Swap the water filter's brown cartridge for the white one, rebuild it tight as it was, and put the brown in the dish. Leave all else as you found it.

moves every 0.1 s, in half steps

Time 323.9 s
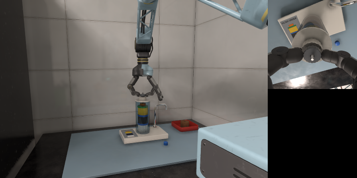C508 R511546490500600500599500487030t500472658i530600675m500525660r470596676e520428385

R501500498500464500500t500498500i500500501m500501500r500503498
R500500500500438500500t500496500i500504498m500503500r500505497
R500500500500416500500i500506497m500504500
R501500502500402500500t500498500i500506497r500504498
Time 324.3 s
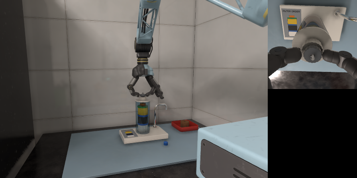C508 R511546490500600500594500533036t500469658i530603673m500528660r470600674e524426386

R502498501500400500500i500509494m500501500r500513492
R500498500500400500500i500514490r500518489
R500500500500400500500i500510493r500516489e530488512
R502500501500400500500i500509493r500512490
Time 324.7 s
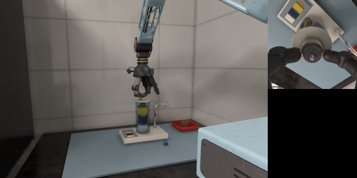C508 R512546490500600500551500586037t500469658i530616665m500529660r470618663e531423389

R500498500500400500500t500501500i500506495r500506495
R502498501500402500500r500505496
R500500500500402500500i500505496r500505496
R500502500498400499500i500505496r500504496
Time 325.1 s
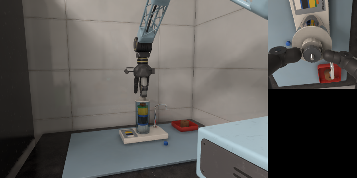C508 R512546490501600500484500599036t500469658i530620661m500529660r470622660e538421392

R500500500498400499500i500505496r500503497
R502498501499400502500i500503497r500503497
R502498501499402502500r500505496
R502498501500402500500i500502498
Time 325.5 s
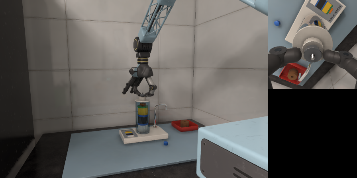C508 R512545490500600500424500565036t500469658i530624658m500529660r470623658e546420395

R500500500500400500500r500503497
R500500500500400500500e532500513
R500500500500400500500
R498500499500402500500
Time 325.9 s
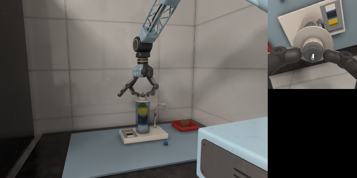C508 R512545490500600501400500509036t500469658i530625657m500529660r470625657e553419398

R500500500500402500500
R502500501500402500500
R502500501500400500500
R501500498498400499500
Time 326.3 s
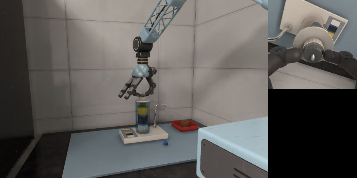C508 R512546490500600501423501436036t500469658i530625657m500529660r470625657e561420401

R501500498498400499500
R500498500500402500500
R500500500499402502500
R500500500499400502500
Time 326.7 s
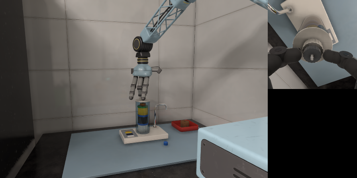C508 R512546490500600500481500402036t500469658i530625657m500529660r470625657e568422405

R500502500500400500500
R500500500500400500500
R498500499500410500500e526510513
R500500500500444500500
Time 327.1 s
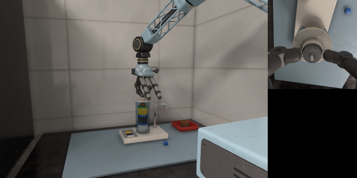C508 R512546490500600500545500411036t500469658i530625657m500529660r470625657e575425408

hold
R499498498500498500500
hold
hold
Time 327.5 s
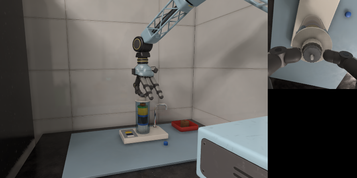C508 R512546490500600500549500413036t500469658i530625657m500529660r470625657e575425408

Rt500504500m500496500
R500500500500504500500t500505500m500495500
R502500501500506500500m500495500
R500500500500506500500t500503500m500496500
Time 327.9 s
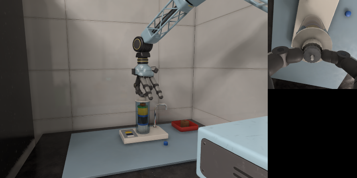C508 R512546490500600500546500411029t500473658i530625657m500525660r470625657e575425408

R500500500500514500500t500500499i500499501m500497498r500499501
R500500500500528500500t500503498i500493506m500492496r500493506
R500500500500552500500t500506496m500487493
R500500500500576500500t500507497i500493506r500493506
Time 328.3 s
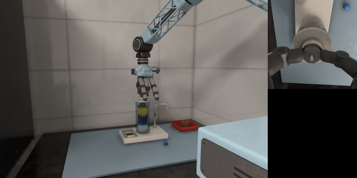C508 R512546490500600500522500402025t500474657i530619662m500522659r470619661e573424407

R500498500500592500500t500508497i500492506m500487495r500492506
R499498502500598500500i500492506r500492506
R499498502500600500500i500492506m500487495r500492506
R499498502500600500500t500508497i500492505r500492505
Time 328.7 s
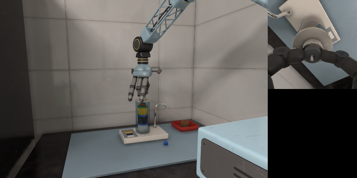C508 R512546490500600500455500411024t500475657i530611668m500522659r470611668e567422404

R499500502500600500500i500492505m500486494r500492505
R499500502500600500500r500493504
R502500501500600500500i500494503r500493504
R501498502501598498500
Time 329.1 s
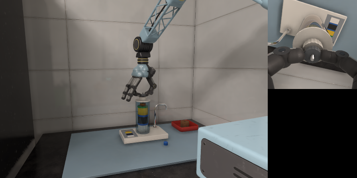C508 R512546490499600500408500460024t500475657i530602673m500522659r470602673e560420401

R501498502501598498500t500507497i500496502r500495502
R501500502500600500500i500496502
R501500502500600500500i500496502r500497501
R501500502500600500500m500487494r500496502
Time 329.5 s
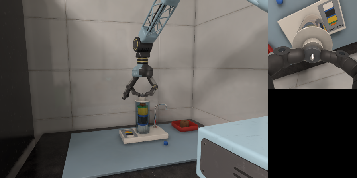C508 R512546490500600500402500520024t500475657i530598675m500522660r470598675e553419398

R501500502500598500500e459504483
R502500501500598500500t500506497i500498501
R504500501498600499500m500488495r500499500
R504500501498600499500
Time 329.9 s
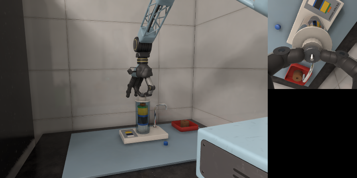C508 R511546490500600500444500583024t500475657i530596676m500522660r470594677e545420394

R504500501500600500500
R504500501500598500500
R502500499500598500500
R502500499500600500500
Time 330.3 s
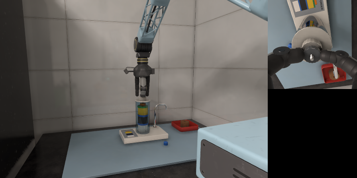C508 R511546490500600500510500600024t500475657i530596676m500522660r470594676e538421392

R502500499500600500500
R502500499500600500500
R502500499498598499500e459514485
R502500499498598499500
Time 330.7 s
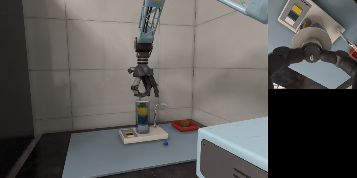C508 R512545490500600500571501570024t500475657i530596676m500522660r470594676e531423389

R501500498500600500500
R503500497501600498500
R501500496501600498500
R501500498500598500500i500499500m500489495
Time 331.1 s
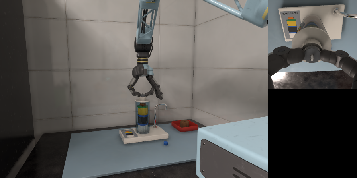C508 R512546490500600500599500516024t500475657i530596676m500522660r470594676e523427386

R501500498500572500500t500506498
R501500498500534500500
hold
hold
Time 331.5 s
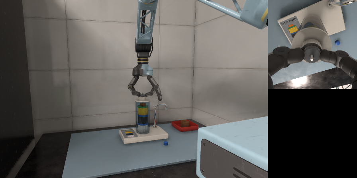C508 R512545490500600500599500484024t500474657i530595676m500522660r470594676e520428385

R501500498500496500500t500504498m500493497
Rt500501499m500498499
R501500498500494500500t500499500m500501500
R499500498500490500500
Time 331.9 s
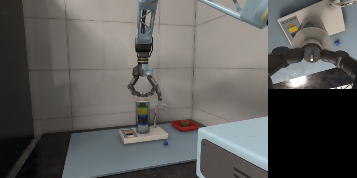C508 R512545490500600500599500486027t500473657i530595676m500523660r470594676e520428385

R501500498500478500500t500499500m500501500
R501500498500464500500t500499500
R500500500500438500500t500496500m500503500
R500500500500416500500t500495500m500504500
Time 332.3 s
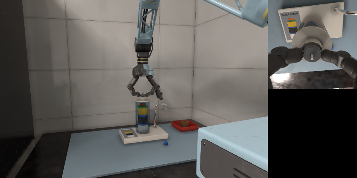C508 R512546490500600500598500519031t500471657i530595676m500526660r470594676e523426386

R499500502500402500500m500504499
R501498502500400500500t500498500i500502499r500502499e530486512
R500498500500398500500t500500501i500515492m500501500r500515492
R500500500500398500500t500501500i500520489r500520489
